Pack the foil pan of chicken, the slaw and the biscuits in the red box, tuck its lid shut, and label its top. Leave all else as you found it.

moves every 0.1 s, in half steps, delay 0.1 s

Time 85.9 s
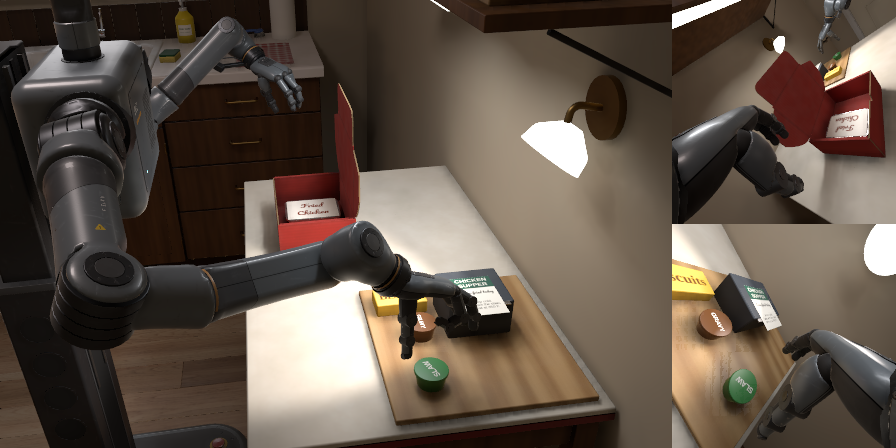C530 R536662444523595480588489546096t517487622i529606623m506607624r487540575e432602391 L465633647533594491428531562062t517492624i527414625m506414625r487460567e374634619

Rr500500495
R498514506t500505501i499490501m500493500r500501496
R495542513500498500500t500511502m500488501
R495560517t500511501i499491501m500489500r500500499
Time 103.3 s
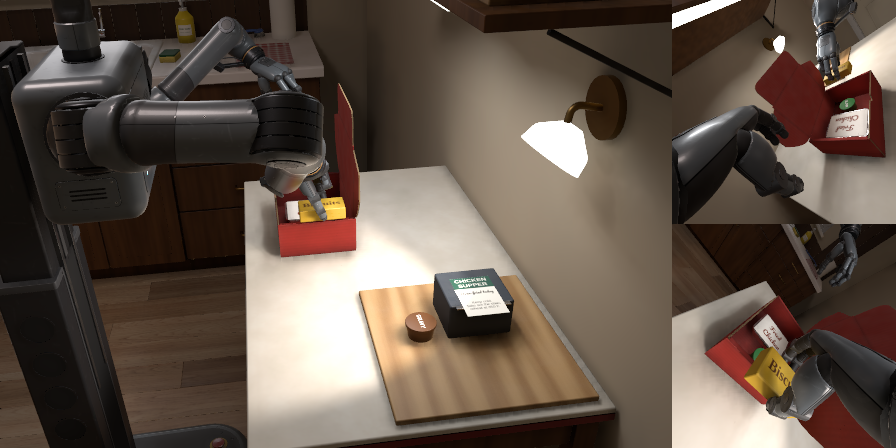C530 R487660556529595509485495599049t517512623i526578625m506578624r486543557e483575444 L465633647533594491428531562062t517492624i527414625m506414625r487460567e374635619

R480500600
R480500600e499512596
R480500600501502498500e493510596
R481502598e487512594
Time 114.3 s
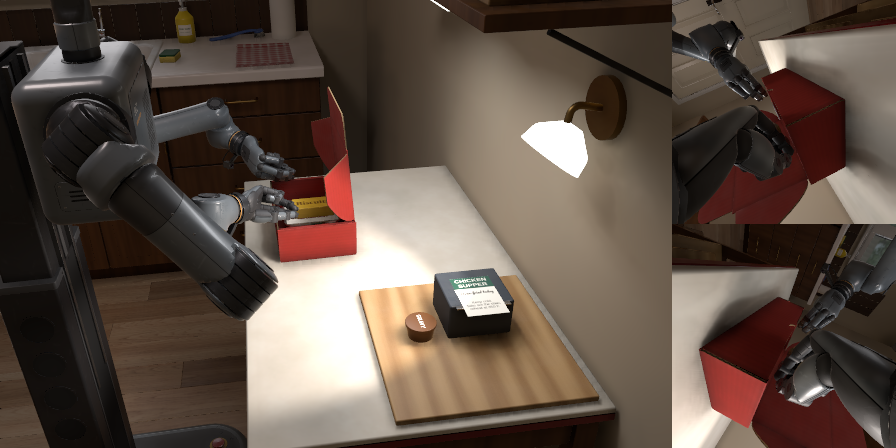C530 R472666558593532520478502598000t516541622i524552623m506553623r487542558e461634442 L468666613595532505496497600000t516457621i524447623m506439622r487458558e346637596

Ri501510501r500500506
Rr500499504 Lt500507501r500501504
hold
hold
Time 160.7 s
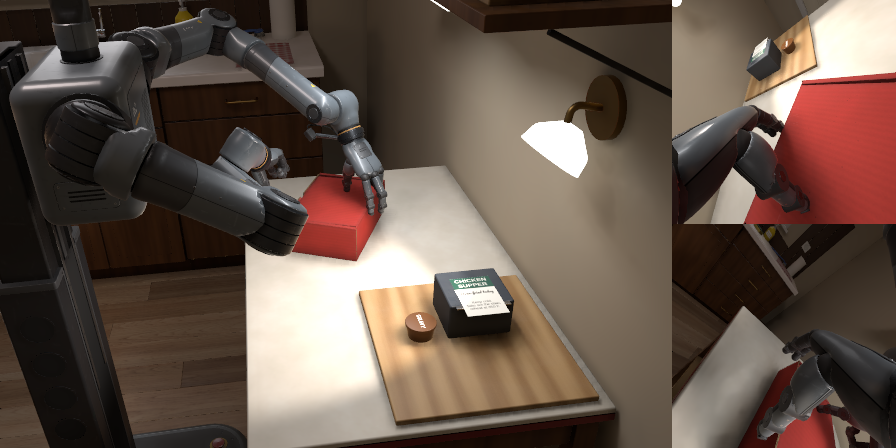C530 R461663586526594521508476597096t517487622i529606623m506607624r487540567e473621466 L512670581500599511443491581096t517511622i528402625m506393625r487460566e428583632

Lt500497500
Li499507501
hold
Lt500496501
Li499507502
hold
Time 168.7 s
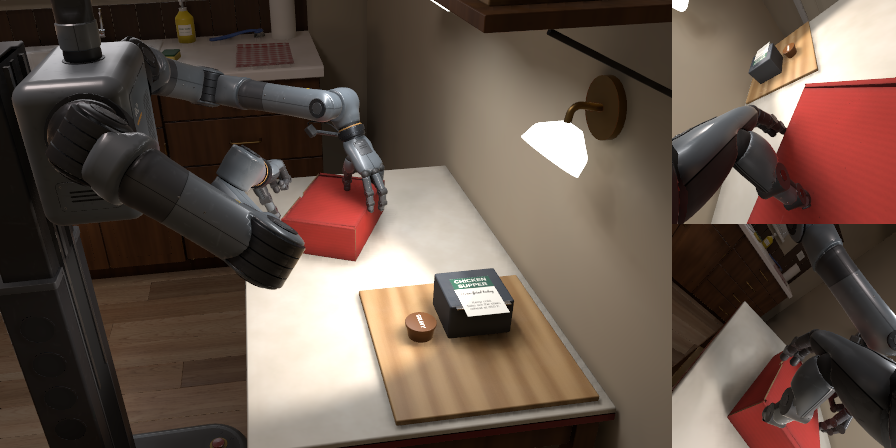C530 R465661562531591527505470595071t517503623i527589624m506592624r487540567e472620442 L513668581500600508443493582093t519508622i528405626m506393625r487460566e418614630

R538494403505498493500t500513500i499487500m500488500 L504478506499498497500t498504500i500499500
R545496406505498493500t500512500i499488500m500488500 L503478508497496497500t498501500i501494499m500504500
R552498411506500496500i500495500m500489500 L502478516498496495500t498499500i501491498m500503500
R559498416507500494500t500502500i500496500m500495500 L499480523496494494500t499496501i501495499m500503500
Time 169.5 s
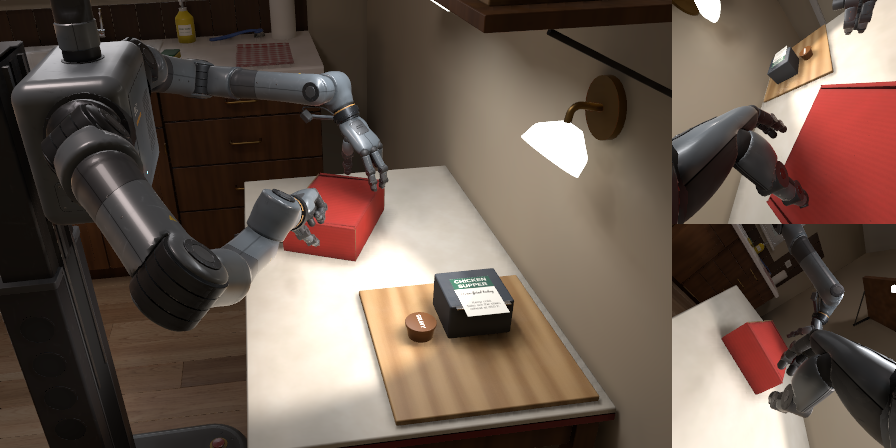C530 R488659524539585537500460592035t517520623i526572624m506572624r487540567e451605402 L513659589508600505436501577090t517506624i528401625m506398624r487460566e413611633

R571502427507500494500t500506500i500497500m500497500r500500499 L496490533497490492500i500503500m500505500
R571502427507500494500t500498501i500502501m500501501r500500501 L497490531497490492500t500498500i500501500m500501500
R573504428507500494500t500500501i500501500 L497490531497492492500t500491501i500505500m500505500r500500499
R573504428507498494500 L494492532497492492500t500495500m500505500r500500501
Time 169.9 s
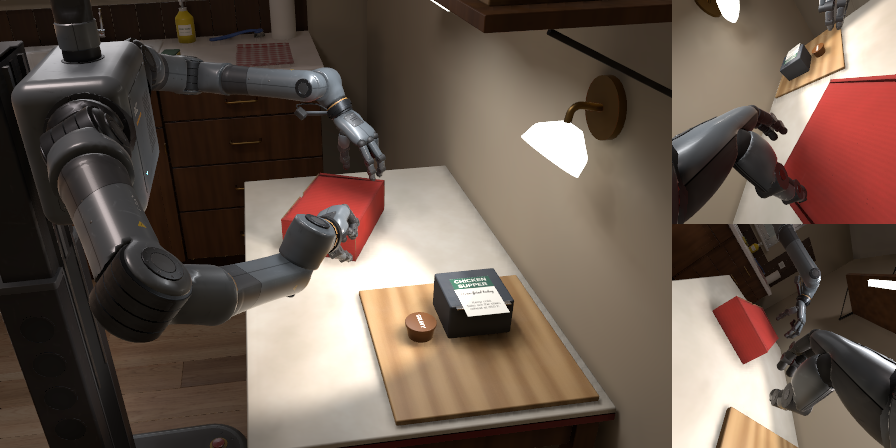C530 R504659508542581541497456590031t517523623i526571625m506571625r487540566e442604396 L513657596514599502431508572082t517502624i528404625m506403624r487460566e406609636

R573502428507498494500 L494490532495490492500m500505500
R573500428507500494500 L496490533495490492500t500498499i500504500m500505500r500500501
R571502427507500494500 L496490533497490492500t500497500i500504500m500505500
R571502427507500494500 L495492530497490492500t500495500i500504500m500505500
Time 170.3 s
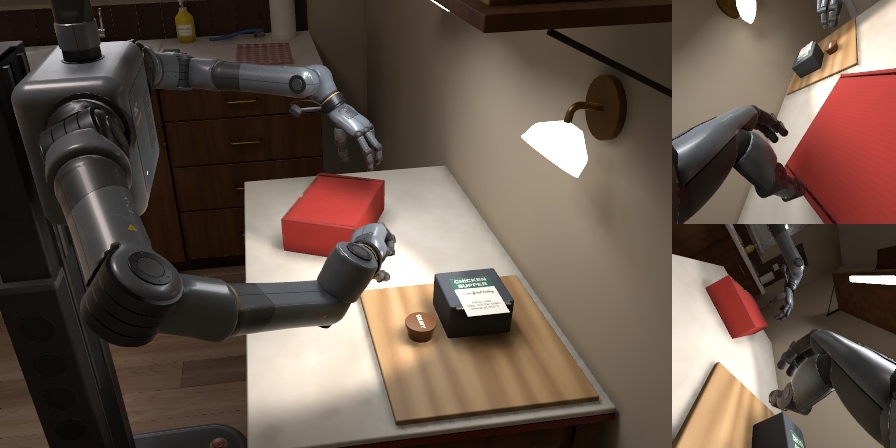C530 R520659491545577546494451587033t517522624i526572625m506572625r487540567e439604395 L512654603520598500427515567070t517496623i528410625m506409624r487460567e400607637

R573502428505500493500 L495492530497492492500t500495500i500504500m500505500
R573502428505500491500 L496490533497492492500t500496500i500504500m500505500
R573502430507500492500 L496490533495490492500t500496500i500504500m500505500
R573502428507500494500 L494492532495490492500t500496500i500505500m500505500
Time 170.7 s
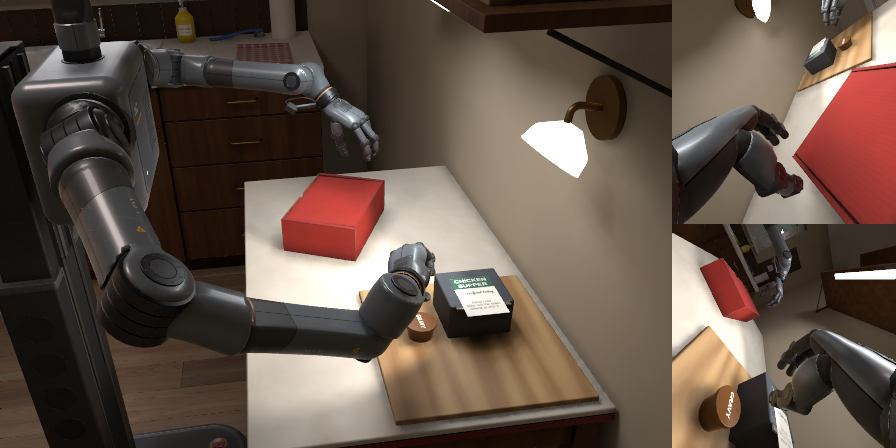C530 R536660475549571550491447585033t517522624i526572625m506572625r487540567e442607397 L511652610526597499424521561059t517491624i527415625m506415624r487460567e394605638

R573500428507500494500 L494492532497490492500t500496500i500505500m500505500
R564500435504500495500 L495492528496492494500t499496500i500505500m500504500
R537502461501500496500 L498494516497496497500t500496500i500502500r500500499
R511502487 L500498506501498498500t500490499i500505499m500505499r500500497
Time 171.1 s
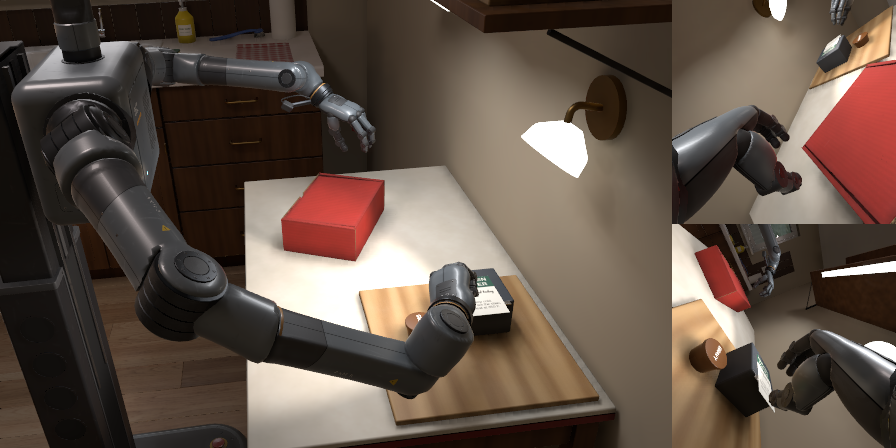C530 R551660461552567553488444582033t517522624i526572625m506572625r487540567e451610404 L510650616531595497421528555049t517486624i527421625m506421625r487460567e389603638

L500500500t500499500i500502500m500501500r500500499
Li500501500r500500501
Li500498500
Lr500500501
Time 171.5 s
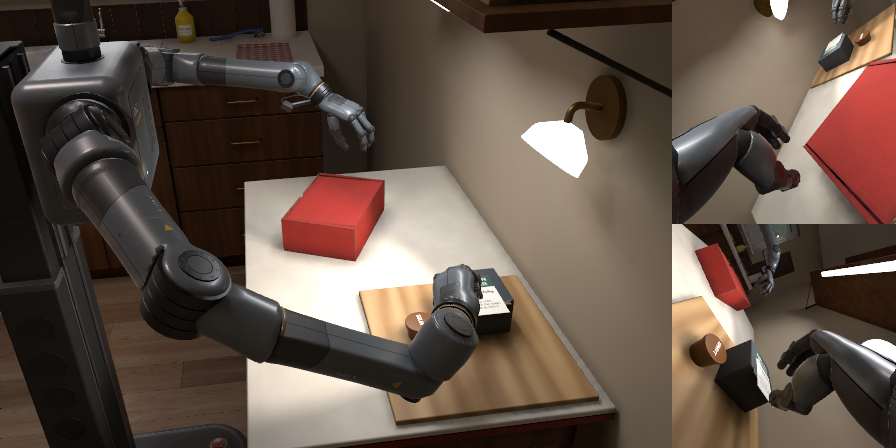C530 R551660461552567553488444582033t517522624i526572625m506572625r487540567e452611405 L510650616532595498421528555044t517483623i526423625m506422624r487460566e389603638

R501500498 Lt500501500i500499500
R500500496
hold
hold
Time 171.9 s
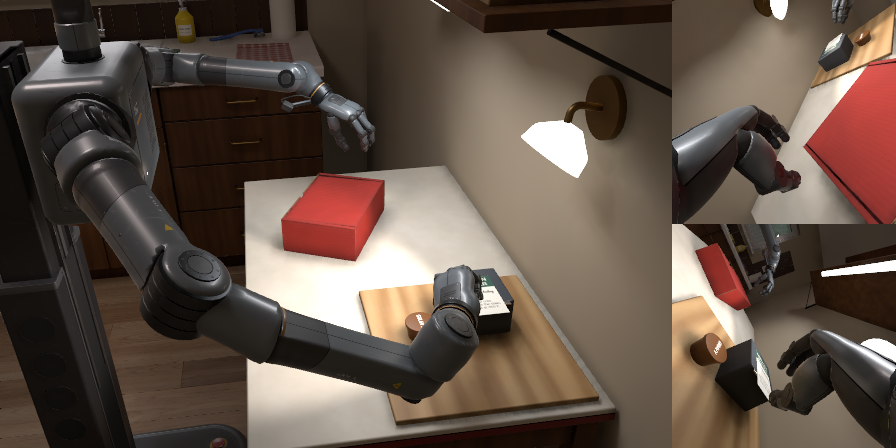C530 R551660460552567553488444582033t517522624i526572625m506572625r487540567e451611405 L510650616532595498421528555046t517484624i526421625m506422624r487460567e389603638

hold
R511520511 Lt500494500i499505500m500505500
R524538522 Lt500489500i499511500m500511500
R528546526 Lt500488500i499512500m500512500
R528542526500502500500 Lt500489500i499512500m500512500
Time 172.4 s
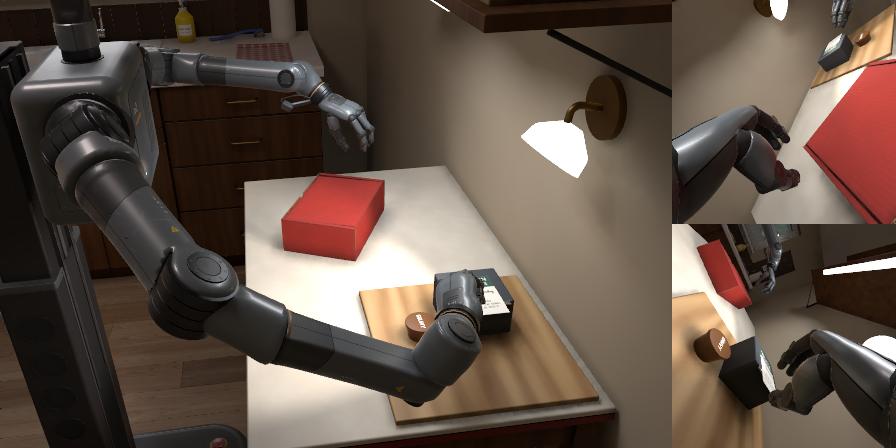C530 R554664462552567553488444582033t517522624i526572625m506572625r487540567e454614409 L510650616532595498421528555037t517480624i526426625m506426625r487460567e389603638

R527528525 Lt500499500i500501500m500501500
R524516522 Lt501493498i500504499m500504499r500500498
R522506521 Lt500498500i500503500m500503500r500500499
R520504521t500503500i500499500m500497500 Lt500497500r500500501
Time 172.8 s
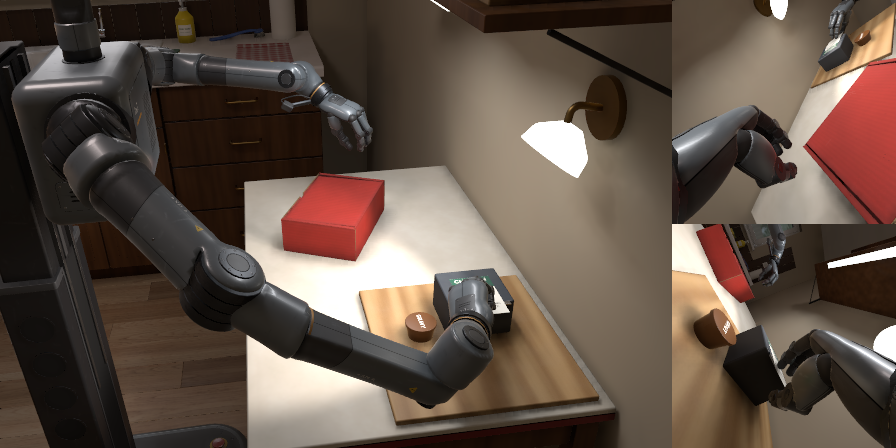C530 R560670468552566553489443582034t517522624i526573625m506572625r487540567e461618419 L510650616532595498421528555021t517472623i525434625m506435624r487460567e389603638

R514502514t500505499i500497499m500498499 Lt500499501r500500501
R507500505t500508498i500495499m500497499r500500498 Lt500495499i500503499m500503499
R500498500m500498499r500500497 Lt500499500i500501500m500500499
R499498497t500504499 Lm500499500
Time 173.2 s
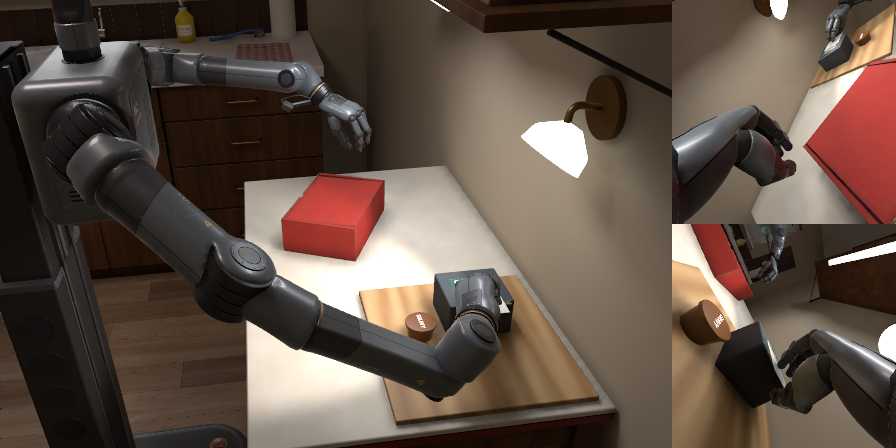C530 R562670471552567553489443582028t517527623i526572625m506569624r487540566e463619422 L510650616532595498421528555013t517468623i525439625m506439625r487460567e389603638

R501498498r500500497 Lm500499501
R500498500r500501498
R500498500r500501498
Rr500501498
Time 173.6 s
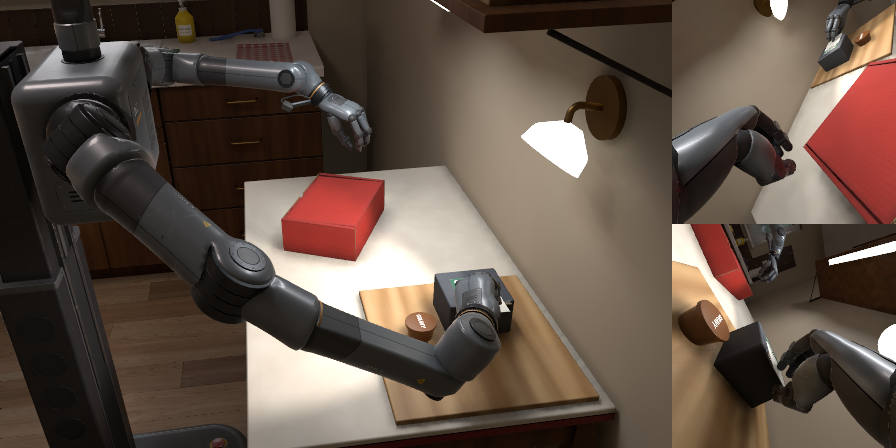C530 R562670471552567553489444582022t517530622i526569624m506568624r487540563e463618422 L510650616532595498421528555012t517468623i525439625m506439625r487460567e389603638

R500496500
R499488502t500502500i500498500m500498500
R500480506t500503500i500497500r500500498
R498474510t500497502i500500501m500500501r500499506
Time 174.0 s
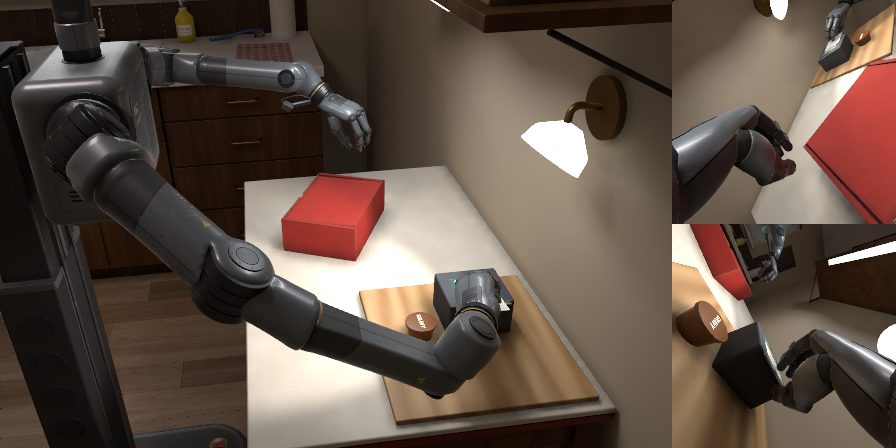C530 R562669471552567553489444582021t517531622i525568624m506568624r487541561e463618421 L510650616532595498421528555012t517468623i525439625m506439625r487460567e389603638

R497474514t500500502i500497501m500497501
Rt500501501i500496501m500496501
R499496502t500505500i499494500m500495500
Rt500506500i499493500m500494500
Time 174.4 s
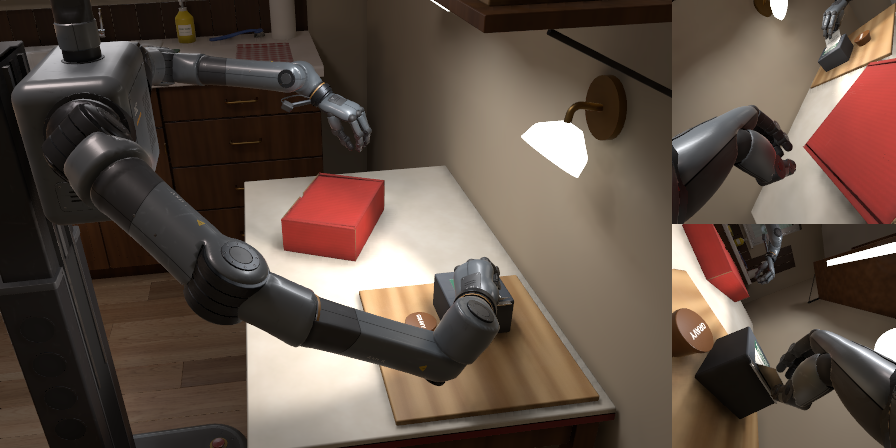C530 R562664473552567553489444582018t517531624i525565625m506565625r487540566e462616418 L510650616532595498421528555012t517468623i525439625m506439625r487460567e389603638

Ri499493500m500494500
Rt500505500i499493500m500495500
Rt500505500i499493500m500494500
Rt500506499i499494499m500494499
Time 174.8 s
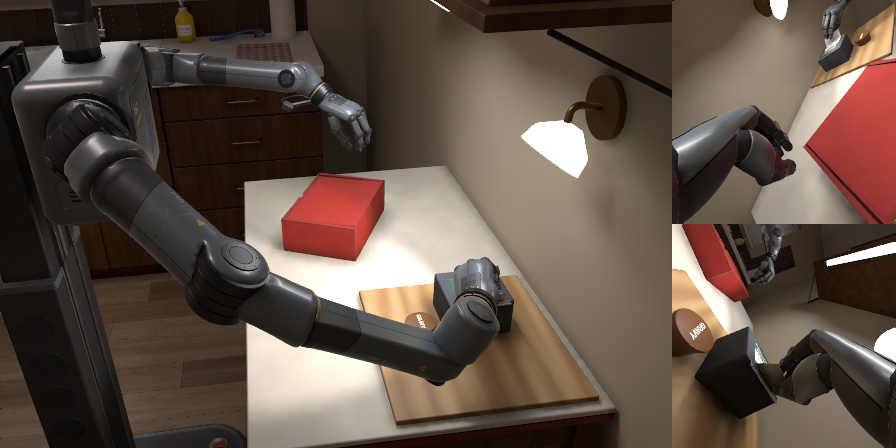C530 R562664473552567553489444582005t517537624i524557625m506558625r487540567e462616418 L510650616532595498421528555012t517468623i525439625m506439625r487460567e389603638

Rm500494500
Rt500507497i500494498m500497498r500500499
Rt501515494i499491496m500494496r500500497
Rt503522490i499488495m500492494
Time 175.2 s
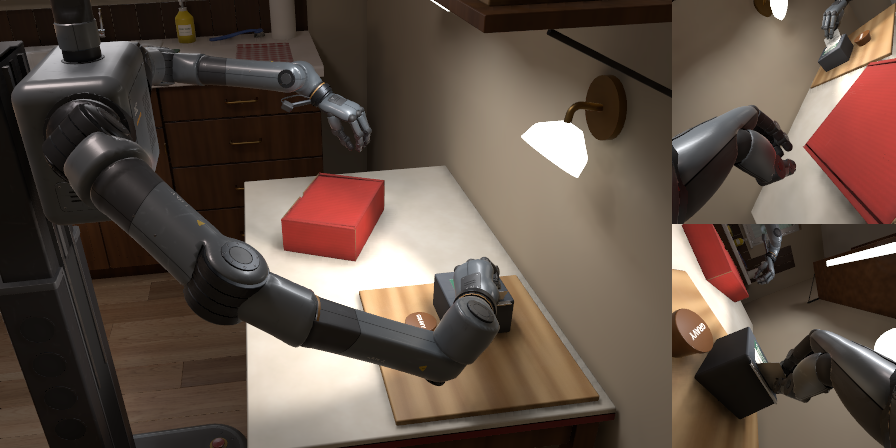C530 R562664473552567553489444582000t517539624i524553625m506554625r487540567e462616418 L510650616532595498421528555012t517468623i525439625m506439625r487460567e389603638

Rt503521491r500500497
Rt503520492m500492496r500500497
Rr500500497
Rr500500497
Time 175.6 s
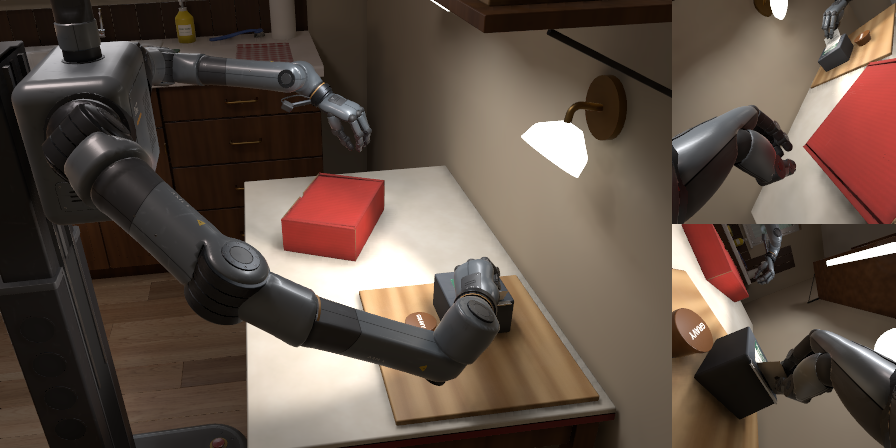C530 R562664473552567553489444582000t517541623i524553625m506553624r487541563e462616418 L510650616532595498421528555012t517468623i525439625m506439625r487460567e389603638

Rr500500497
hold
R498500499i499488495r500501497
R498498499
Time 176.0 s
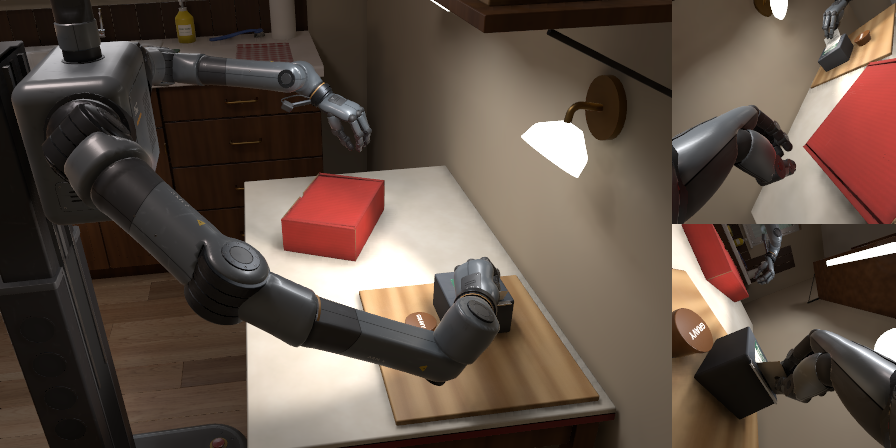C530 R562664473552567553489444582000t517541623i524553625m506553624r487541559e462616418 L510650616532595498421528555012t517468623i525439625m506439625r487460567e389603638

hold
hold
R497490503r500501499
R496478511
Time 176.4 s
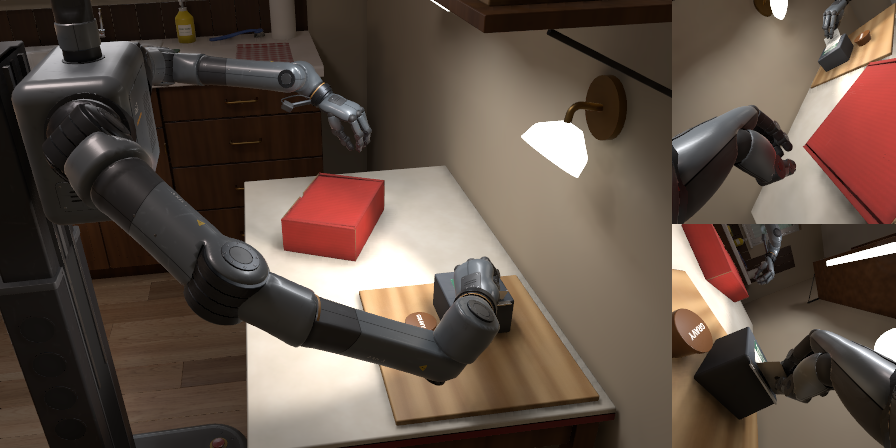C530 R562664473552567553489444582000t516541623i524553625m506553624r487542557e462616418 L510650616532595498421528555012t517468623i525439625m506439625r487460567e389603638

R495464519
R494452526
R495446528
R497444525
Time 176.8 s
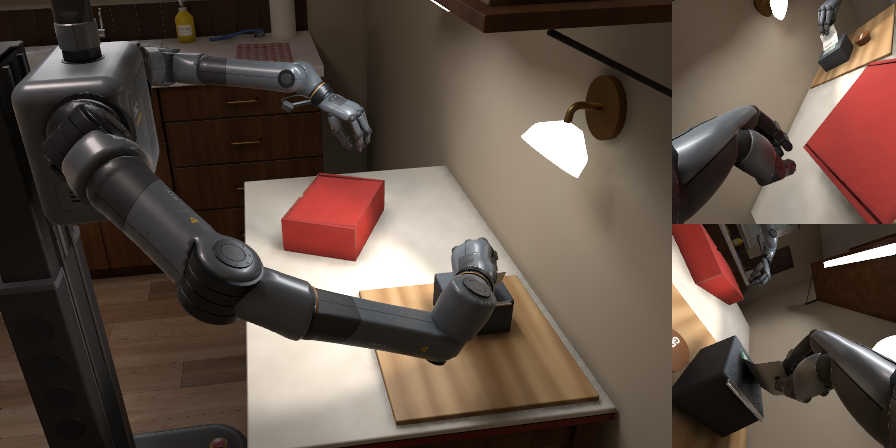C530 R561655477552567553489444582000t516541623i524552625m506553624r486542556e460613414 L510650616532595498421528555012t517468623i525439625m506439625r487460567e389603638

R499440514
R500442506
R499464502
R500488500
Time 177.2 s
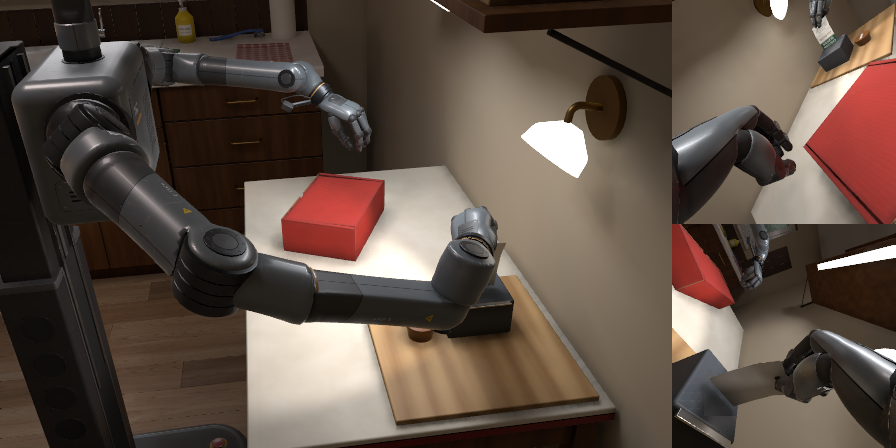C530 R561643480552567553489444582000t516541623i524552625m506553624r486542556e460607410 L510650616532595498421528555012t517468623i525439625m506439625r487460567e389603638

hold
R500500500
R495500507
R477500538502504501500
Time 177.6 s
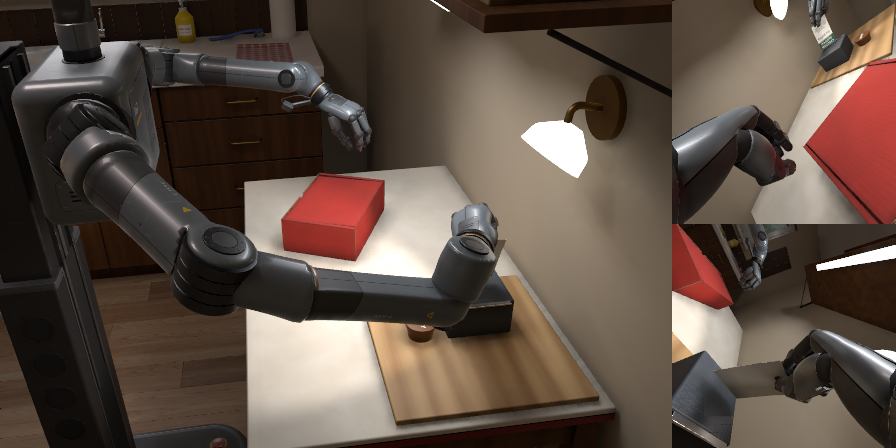C530 R561642481552567553489444582000t516541623i524552625m506553624r486542556e460606410 L510650616532595498421528555012t517468623i525439625m506439625r487460567e389603638

R456500573503510499500
R447500591503512499500 L499500497
R446500595504510500500
R447502593504510500500
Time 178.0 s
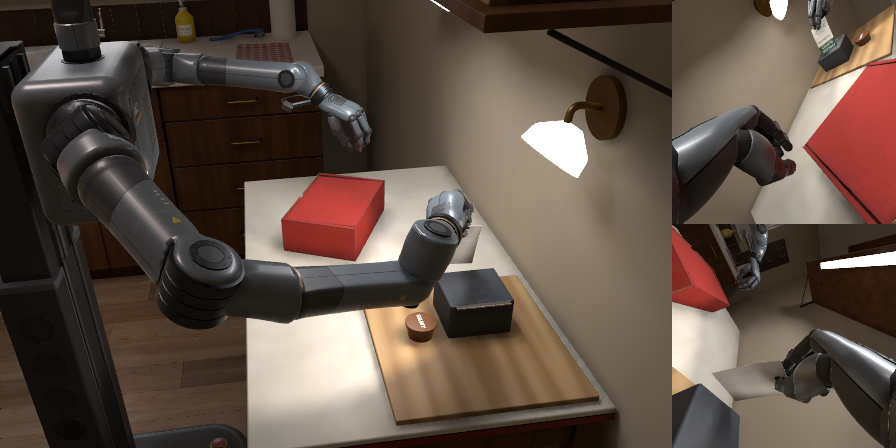C530 R552642496556566550494442582000t516541623i524552625m506553624r486542556e456609407 L510650616532595498421528555012t517468623i525439625m506439625r487460567e389603638

R447502591503510499500 L501500498
R447500593503510499500
R447500593504510500500 L501498498
R447500593504512500500t505519492
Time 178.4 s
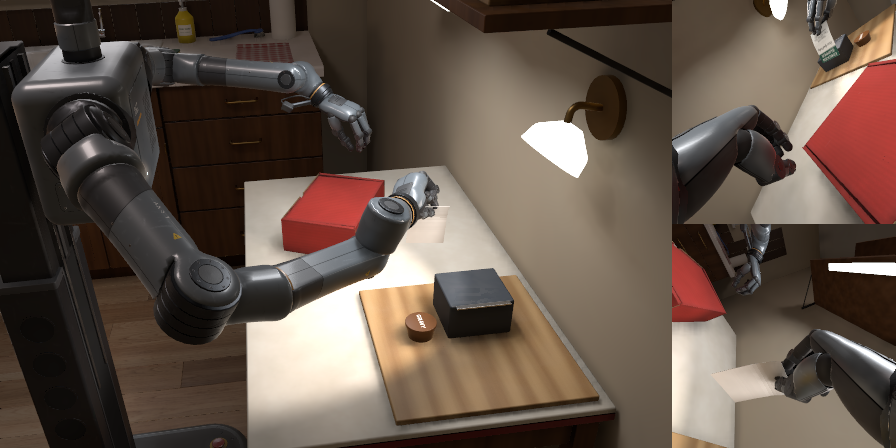C530 R540642517560564547500440580000t516541623i524552625m506553624r486542556e453617410 L510650615532595498421528555012t517468623i525439625m506439625r487460567e389603638

R447500591503512499500 L501500498
R447500591503510499500 L499502497
R447500593504510500500 L499500497
R447500593504510500500
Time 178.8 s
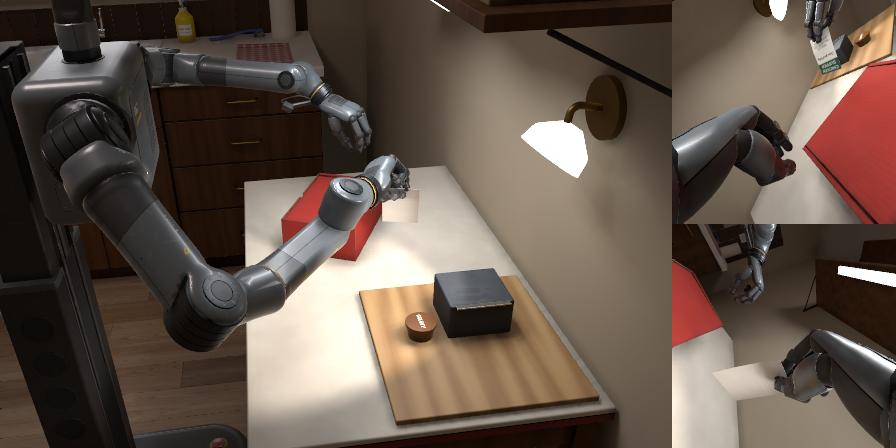C530 R529642537564563544507438578000t517541623i524552625m506553624r486542556e453628419 L510650615532595498421528555012t517468623i525439625m506439625r487460567e389603638

R447500593503510499500 L501500498
R445500592503510499500
R445500592503510499500e484546586 L499500497
R447500593504510500500e480540591
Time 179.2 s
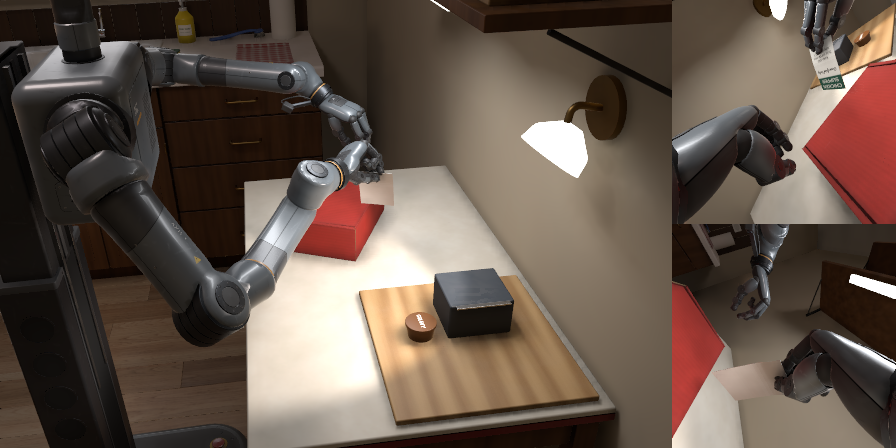C530 R517642557568562540513436576000t517541623i524552625m506553624r486542556e451640435 L511650615532595498421528555012t517468623i525439625m506439625r487460567e389604638

R447500593504510500500 L499500497
R447500591503510499500
R445502590503510499500 L499502497
R446506582504510500500e465514585 L499502497
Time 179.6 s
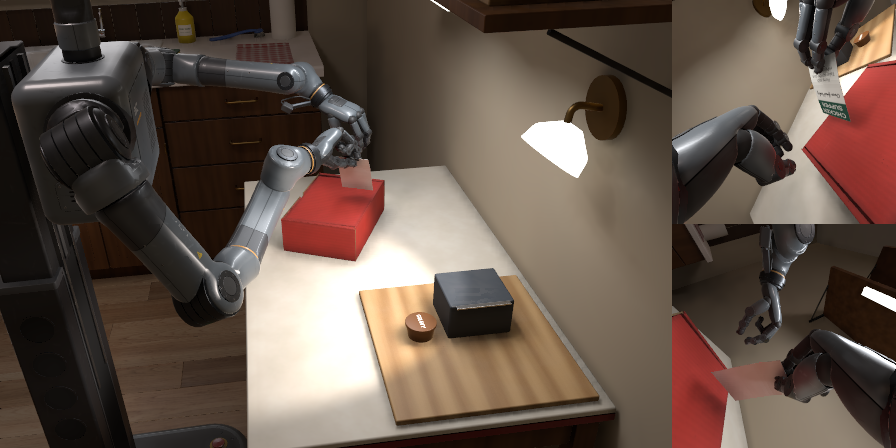C530 R506642577571561536519435573000t517541623i524552625m506553624r486542556e445648456 L510650614532595498421528555012t517468623i525439625m506439625r487460567e389603638

R449514564502510501500 L498504495
R463530518 L496506488500502500500
R479542477 L495510481
R488546459497500501500 L496512477
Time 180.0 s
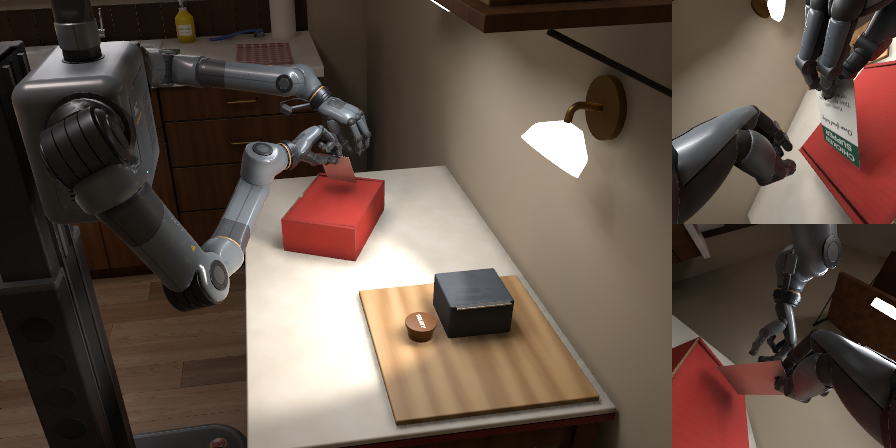C530 R497647587573561532524434571000t517541623i524552625m506553624r486542556e437651470 L510652613532595497422528555012t517468623i525439625m506439625r487460567e389604638

R488544459 L496512477
R489546463497498501500 L494510483
R489544468496498500500 L493510484
R490540470496500500500 L492510482
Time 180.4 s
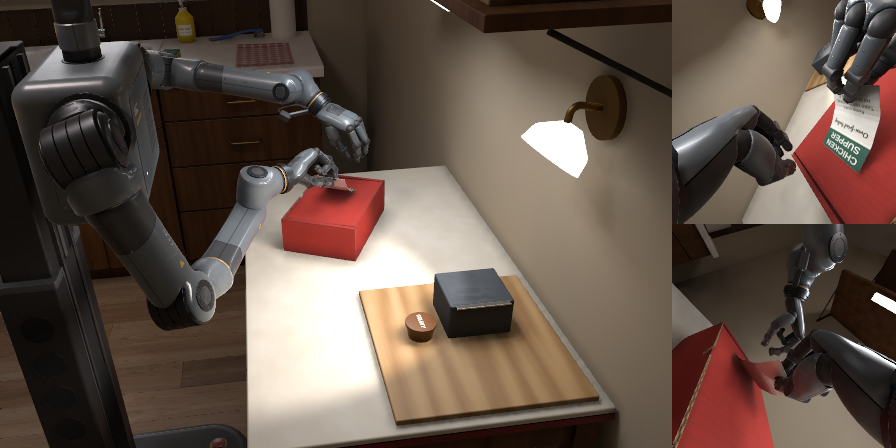C530 R494657578572562531524436573000t517541623i524552625m506553624r486542556e433654461 L509654608532595498422528555012t517468623i525439625m506439625r487460567e388605638

R491538473497500501500 L493508480
R494524483499500502500e498500484
hold
L500500500
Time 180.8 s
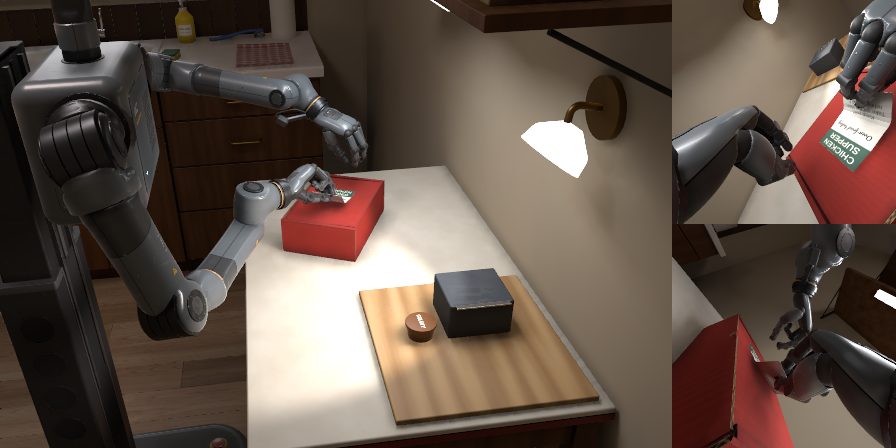C530 R492663574572563530524437573000t517541623i524553625m506553624r486542556e430655455 L507655605532595498422528555012t517468623i525439625m506439625r487460567e387607637

hold
L498502495
L489516468
L480534441
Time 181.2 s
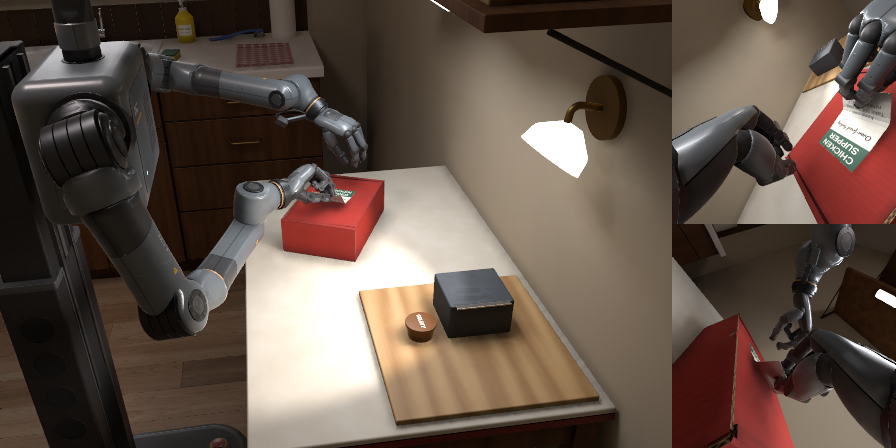C530 R492663574572563530524437574000t517541623i524553625m506553624r486542556e430654455 L507656604532595498421528555012t517468623i525439625m506439625r487460567e387607637

L477540433
L479538438
L487536461
Rt502514494i499490496m500495497 L495532485
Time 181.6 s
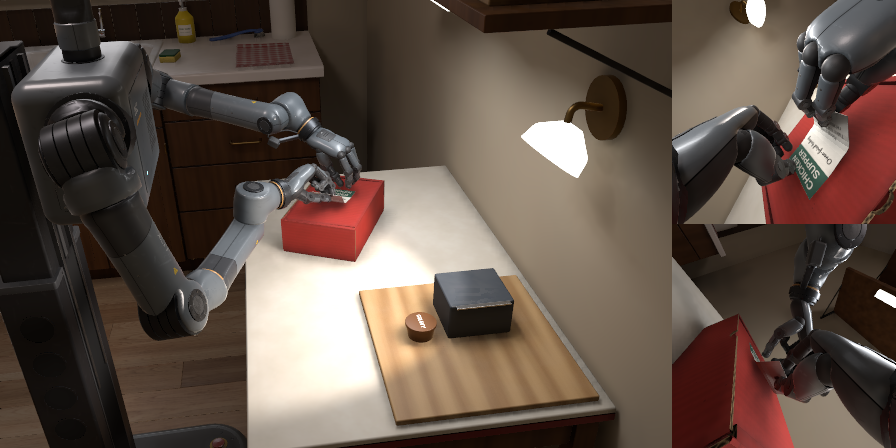C530 R492663574572563530524437574000t517541623i524553625m506553624r486542556e430654455 L503664591532595497421528555012t517468623i525439625m506439625r487460567e385616633

Rt501505498i500497499m500498499
Rt500499500i500501500m500501500 L500516500
Rt500499500m500502500 L502514501
Rt500498500i500502500m500503500 Lt502503501
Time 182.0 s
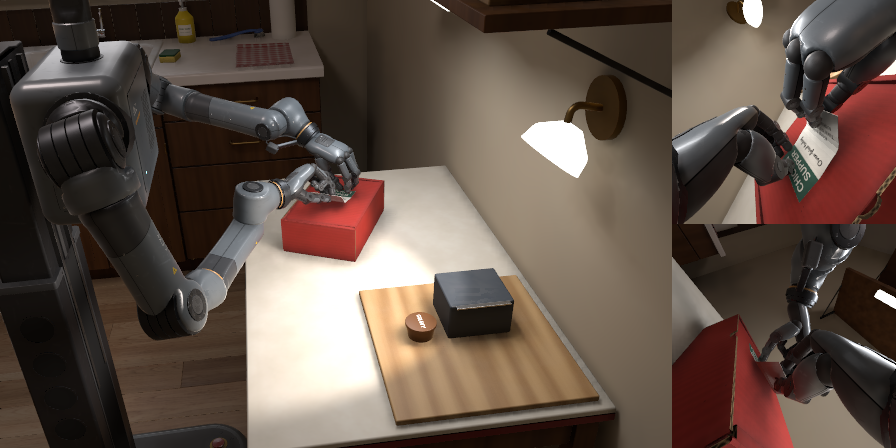C530 R492663574572563530524437574000t517540623i524554625m506553624r486542556e430654455 L502666590532595498422528555010t516466623i525439625m506439625r487460567e384619632

R502502501t500498500i500502500m500503500 L502514501499500502500
Rt500494500i501507500m500506501r500499502 Lt502503502
Rt500489500i501510500m500508501r500499505 Lt502504502
Rt501488500m500507501r500500506 Lt503504502
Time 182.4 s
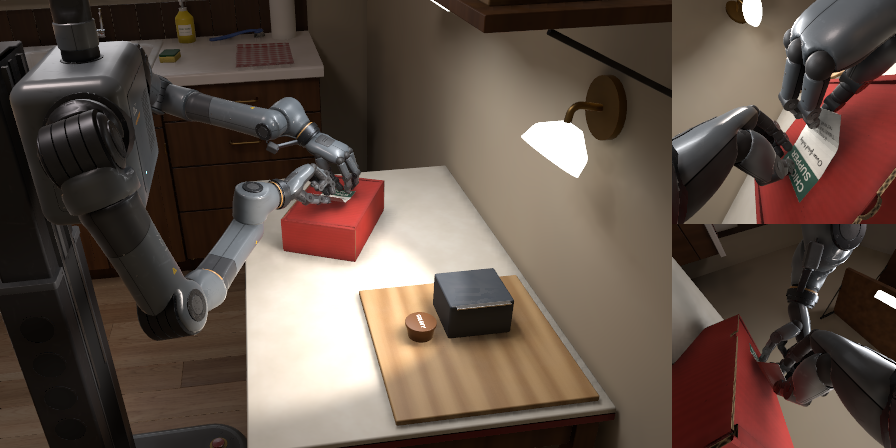C530 R492663574572563530524437574006t517536623i524558625m506558624r487542557e430654455 L502666590532595498421528555010t516466623i525439625m506439625r487460567e385619632

Rt501490500m500505500r500499505
Rt500493500r500499505 Lt503505502
Rr500499504 Lt503505501
R500498496t498496500i500501500m500501500
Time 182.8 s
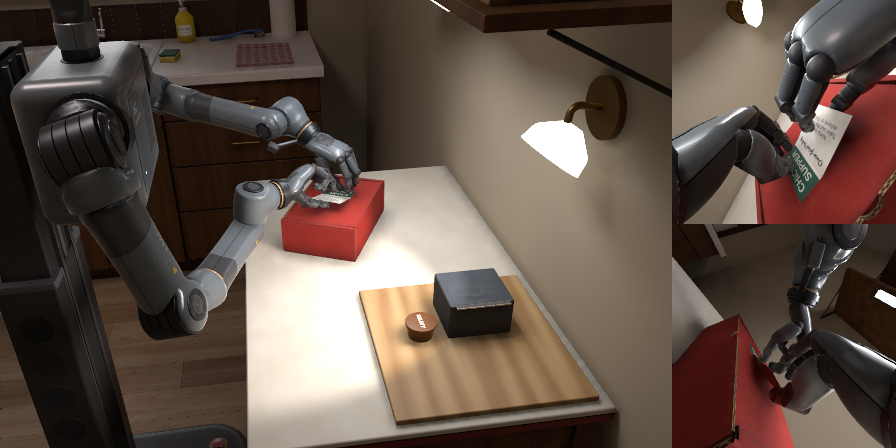C530 R492664574572563530524437574022t518526623i525565625m506564624r487541564e430654455 L502666590532595498422528555011t516466624i525439625m506439625r487460567e385619632

R495498479m500501500r500500502 Lt503506501
R490496460t498496500i500502500m500502500
R485494449 Lt500508502
R486492454499502502500t499502500 L498512499t499509502
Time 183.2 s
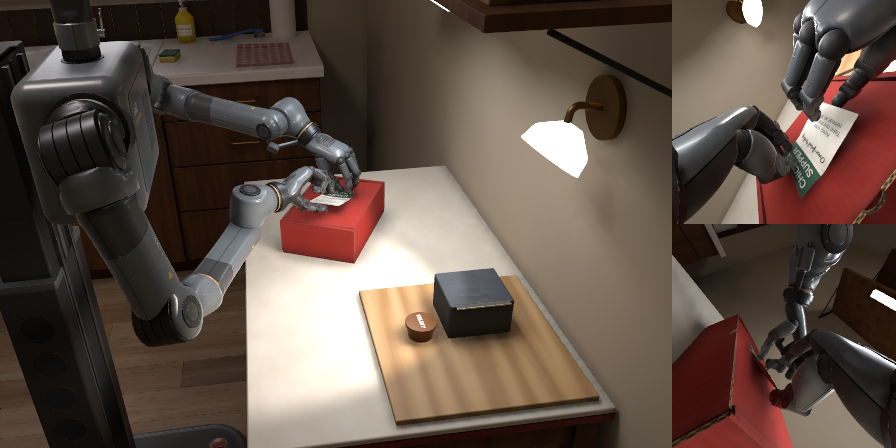C530 R491663568572563530524437573027t517523623i525566625m506566624r487540567e429655451 L502666590532595498422528555009t520464623i525439625m506439625r487460567e385619632

R490480464499508508500t500504500 L494500489t499509502
R492466471499514514500 L488490476t499509502
R489464474500516517500 L484492459t499507501
R484466475500516517500t500499500i500503499m500503500 L480500452t499501500
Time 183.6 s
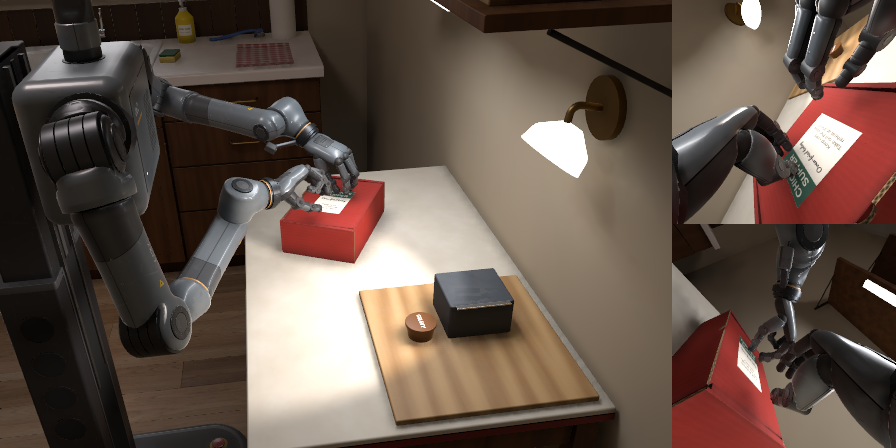C530 R488658560569568525534439572024t517526623i525567625m506566624r487541567e425655445 L501665586531595498421527555017t518472625i525439625m506439625r487460567e384620632

R487472473499516519500 L486512464t499496499
R488478476499516519500t500497500i500503500m500503500 L496518488t500494499
R488482480499516519500t500495500i500504500m500505500e487506516 L500520500t501495499
R488484482497516518500t500497500m500503500e486506520 L500516500t502496499
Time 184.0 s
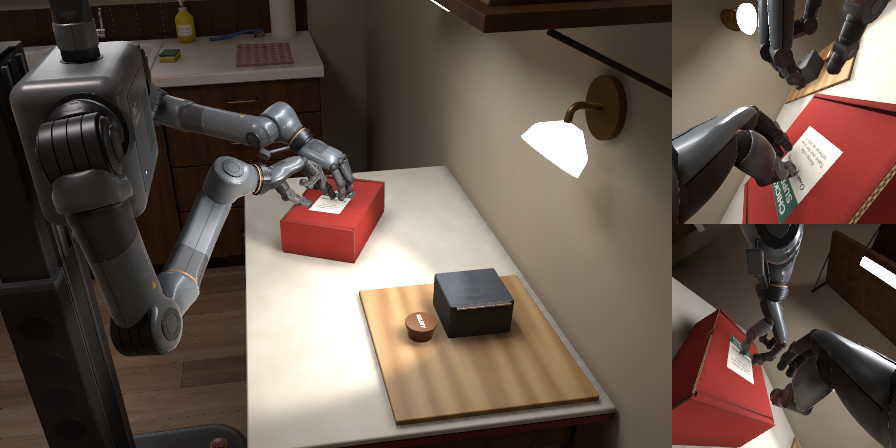C530 R484652554561577518550445567029t516524623i526570624m506569624r487541567e421656447 L498665580532595498421528555014t515470624i525439625m506439625r487460567e383625628

R490486481500518517500t500494500i501506500m500506500e485506522 L498502489t502497500
R490486481500518517500t500497500i500503500m500502500e499502519 L495492474t503498500
R486486480499516519500t500493500i501507500m500507500e516498515 L489492461
R485484479499516519500t500498500i500502500m500502500e523496511 L483500455500502500500t500501500
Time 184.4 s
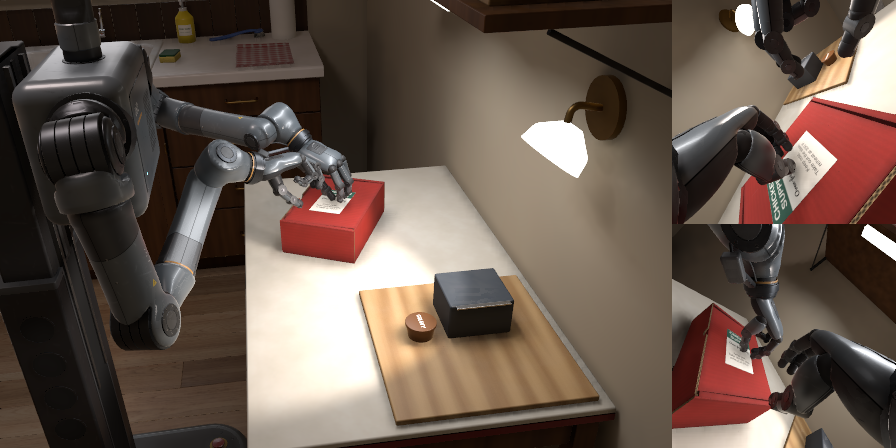C530 R481650550551585510566454560039t516519623i526575624m506575624r487541567e419657451 L497665577531595498421527555011t517466623i525439625m506439625r487460567e382626628

R485486479499516519500t500493500i501507500m500507500e523496511 L486512469
R486486480500516517500t500498500i500501500m500502500e525496514 L495518490
R488488480500516517500t500493500i501507500m500507500e525496514 L500514500
R491488484498516516500t501493500i501506500m500506500e524494516 Lt501502501
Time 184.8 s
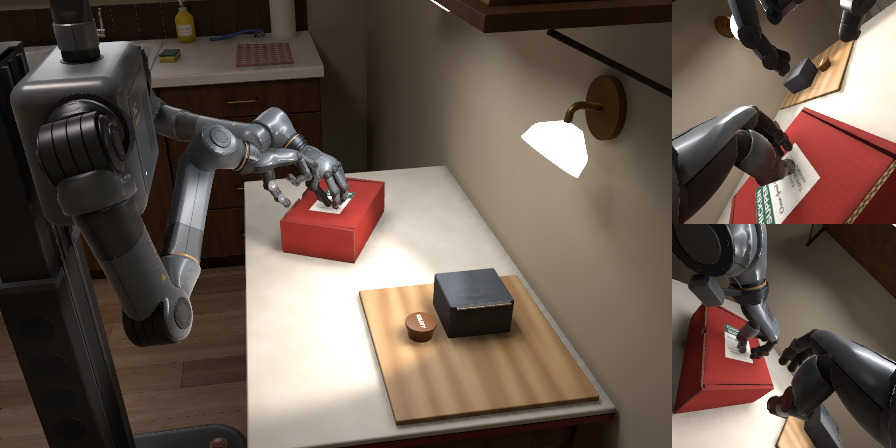C530 R477647545540592505578464551050t516514623i527580624m506580625r487541567e424656453 L495666571532595498422528556010t516466623i525439625m506439625r487460567e382630625

R495494490498510512500e515496512
Lt502503501
Rt500499500 Lt502504501
hold
hold
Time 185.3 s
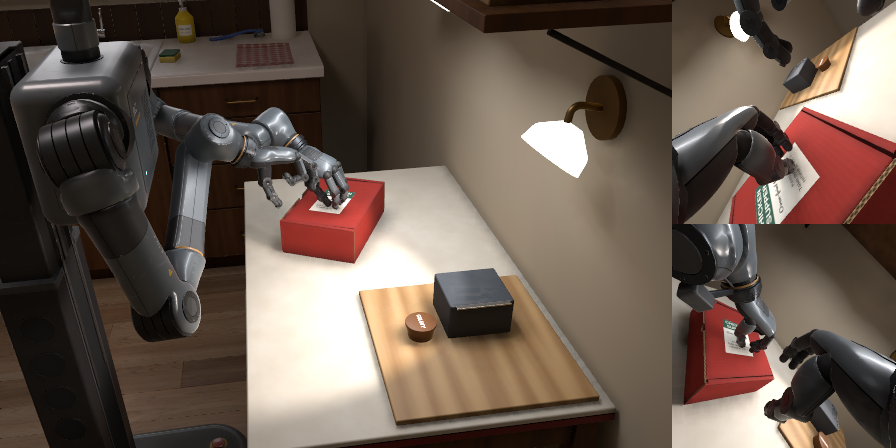C530 R476645543533594502583470547062t517507623i527586624m506586624r487541567e428655455 L495666571532595498422527556010t516466623i525439625m506439625r487460567e381630625

Lt502505502
R504500501
R506500502 Lt503505502
hold
Lt503506502
R504500500
hold
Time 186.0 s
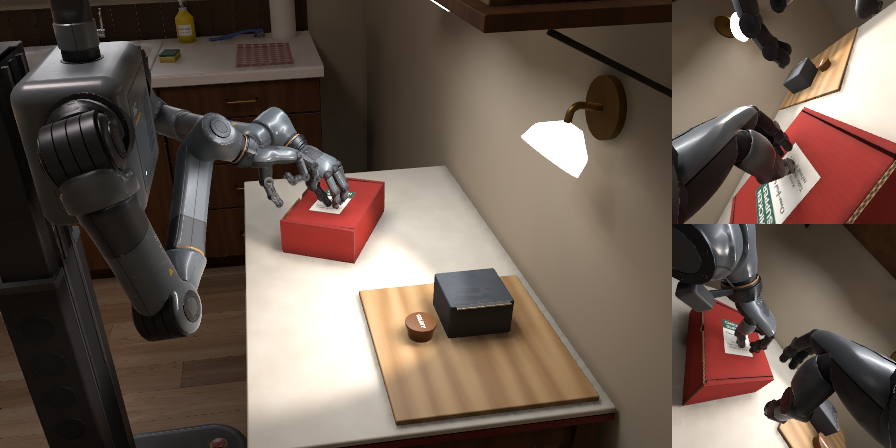C530 R476645543533594502583470547062t517507623i527586624m506586624r487541567e428655456 L495666571532595498422528556011t516466624i525439625m506439625r487460567e382630625

L501502503t503507501
L502476507
L506456528500502500500t502510501i500496500m500496500
L512452563498508499500t499504499i500495500m500495500
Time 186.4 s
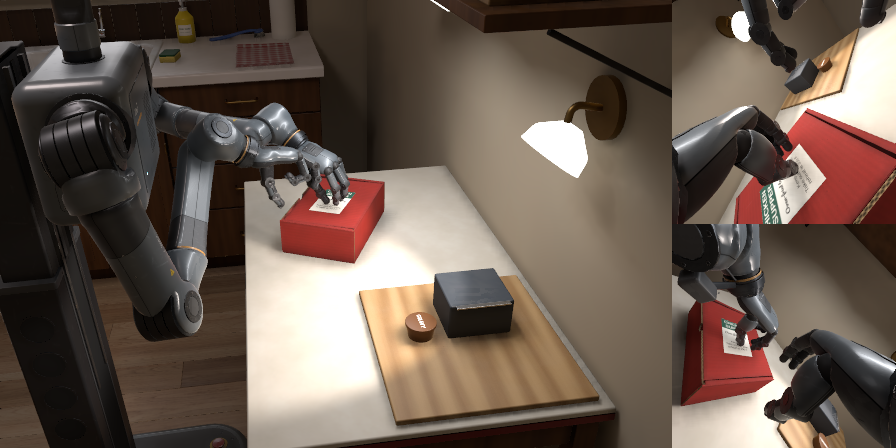C530 R477646543533594502583470547062t517507623i527586624m506586624r487541567e428655456 L495662572531595498422527556017t519472625i525439625m506439625r487460567e382629626

L517460588498512499500t498500499
L520468602498512499500t498503499i501493500m500493500e508392546
L522472608498512499500t499501500i500496500m500497500e509408531
R500502500 L522472608500514500500t499506500i501492500m500492500e512442518
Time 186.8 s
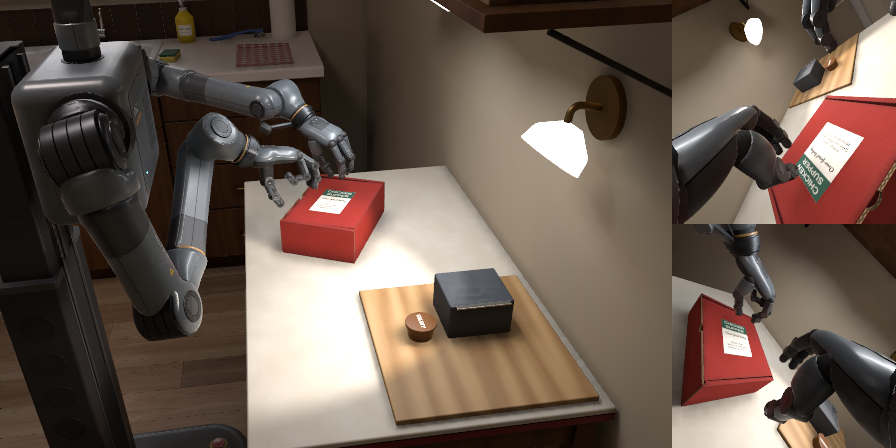C530 R477645543533594502583470547062t517507623i527586624m506586624r487541567e428655456 L499654592531595494427528563027t517475624i525432625m506432625r487460567e383609636

L522472603500514500500t499502500i500497500m500497500
L520474602497514501500t500507500i501493500m500493500
L520476602497516501500t500502500i500499500m500498500
L520476602497516501500t500507500i501494500m500493500
